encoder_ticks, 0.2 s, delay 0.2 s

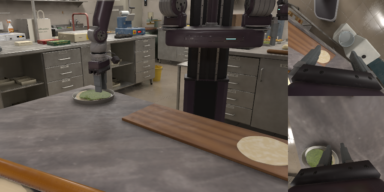R joints 47 39 36 85 -3 20 58, 321 -471 96, -2 -1 -100, 98 -19 -2, 30. L joints 9 9 9 129 0 33 -9, 341 234 302, 0 0 -100, 0 100 0, 94. Torso joints 872. Base. Camera 1292 -108 408, -93 -17 -32, -18 98 -1
2579,2494,2461,3018,2009,2273,2704,30,2153,2146,2156,3511,2047,2428,1944,94,872,0,0,2048

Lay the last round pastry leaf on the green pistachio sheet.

2371,2493,2465,3021,2055,2263,2776,30,2154,2145,2156,3512,2048,2428,1942,94,872,0,0,2048
